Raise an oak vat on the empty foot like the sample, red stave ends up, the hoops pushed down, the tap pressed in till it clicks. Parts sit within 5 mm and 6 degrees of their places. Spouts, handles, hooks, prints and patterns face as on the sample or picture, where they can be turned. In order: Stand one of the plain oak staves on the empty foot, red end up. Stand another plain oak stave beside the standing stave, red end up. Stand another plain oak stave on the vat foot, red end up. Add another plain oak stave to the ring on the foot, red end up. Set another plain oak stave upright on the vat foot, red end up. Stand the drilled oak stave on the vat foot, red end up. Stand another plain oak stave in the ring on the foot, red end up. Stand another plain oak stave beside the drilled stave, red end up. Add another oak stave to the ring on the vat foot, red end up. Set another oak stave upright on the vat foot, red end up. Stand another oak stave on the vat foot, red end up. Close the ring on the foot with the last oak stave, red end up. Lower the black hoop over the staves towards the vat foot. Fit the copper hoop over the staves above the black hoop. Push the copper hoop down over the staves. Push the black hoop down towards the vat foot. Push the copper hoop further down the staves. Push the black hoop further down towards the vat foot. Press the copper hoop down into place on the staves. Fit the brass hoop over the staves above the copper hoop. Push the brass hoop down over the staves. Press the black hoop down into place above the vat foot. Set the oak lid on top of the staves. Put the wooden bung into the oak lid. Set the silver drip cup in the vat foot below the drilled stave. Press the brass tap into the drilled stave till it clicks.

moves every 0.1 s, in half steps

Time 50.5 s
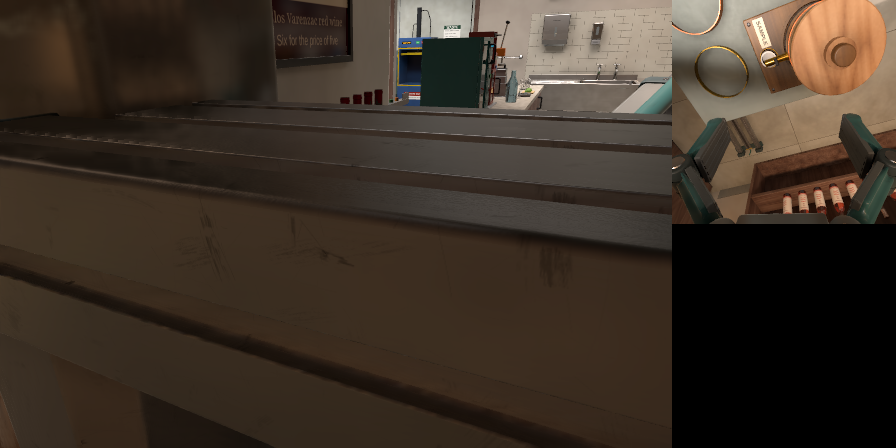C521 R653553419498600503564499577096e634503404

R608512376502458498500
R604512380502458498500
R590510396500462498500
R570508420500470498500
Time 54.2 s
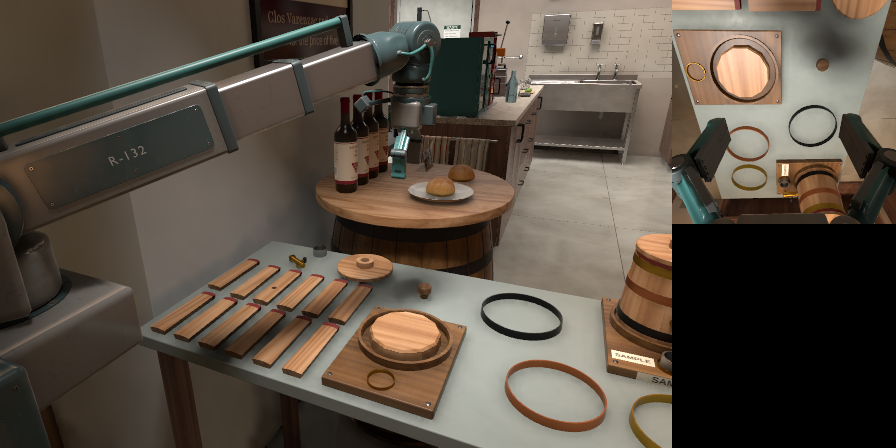C521 R531556466499600504539497592096e513505450

B500545501
B500539501
B500533500
B500527500
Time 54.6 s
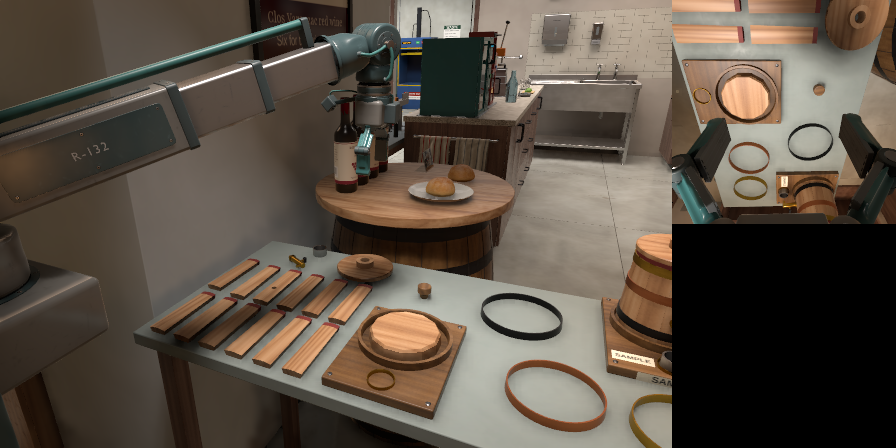C521 R516556473499600504539497592096e498505458

B500521500
B500515500
B500508500
hold
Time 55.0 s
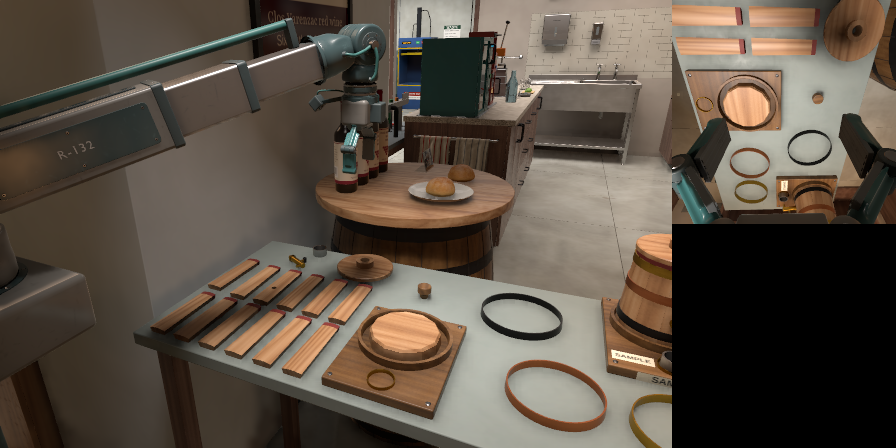C521 R511555476499600504539497592096e492505461

hold
hold
hold
hold
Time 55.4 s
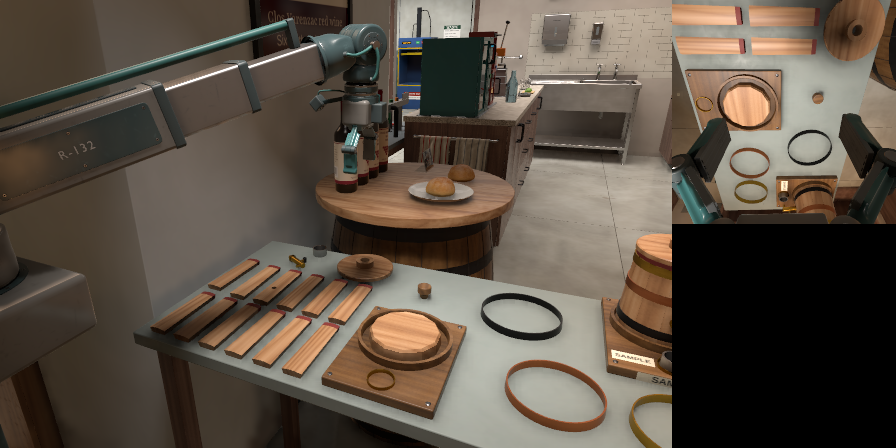C521 R512556476498600504539497592096e492505461

hold
R510498488498500496500
R522496474496502492500
R544490446490502484500
R564486424486504476500
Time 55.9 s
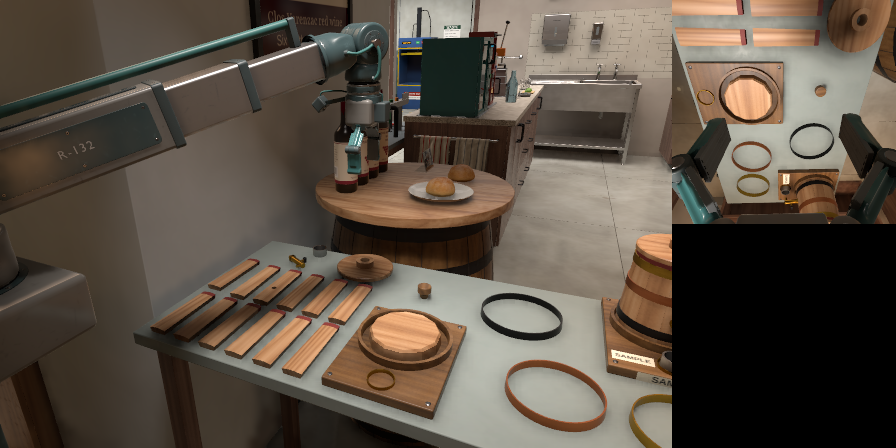C521 R515555472502600502539497592096e492504459

R580484402482504468500
R590482390480506464500
R594480386480506462500
R594478388480506462500
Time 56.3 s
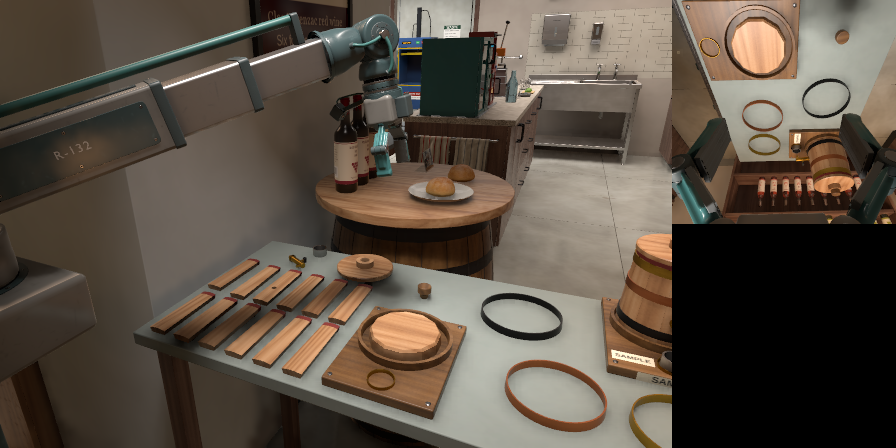C521 R529552455521597491542499591096e495503449

R578482404482504468500
R560486426486502474500
R536492456
hold
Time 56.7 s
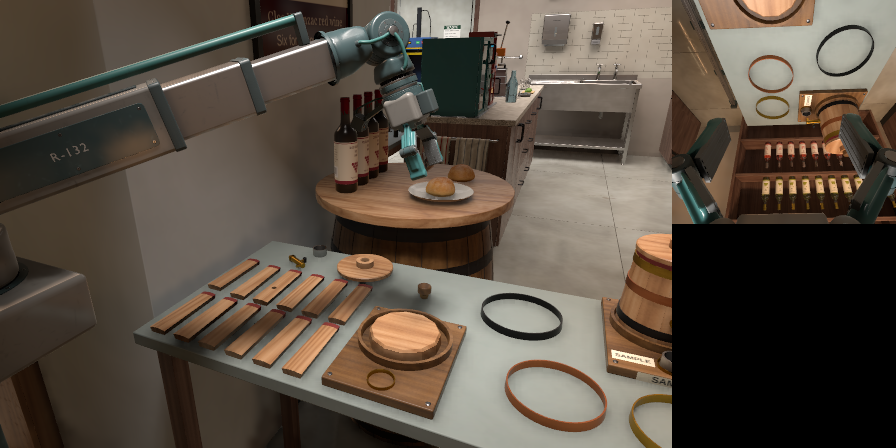C521 R540550441535592483543500590096e498504442

hold
hold
hold
R492510510500508500460
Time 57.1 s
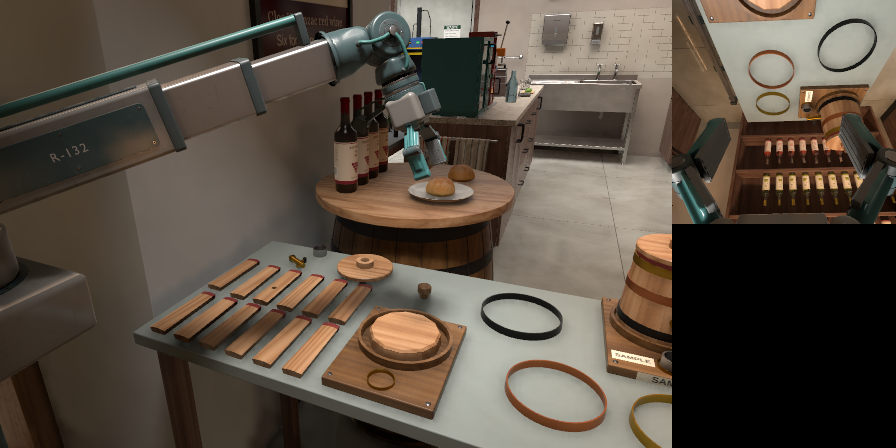C521 R541550441536591483543500590096e498504441

R482524524502516502460
R464548548506530504460
R448570568508542508500
R434588584510552508460
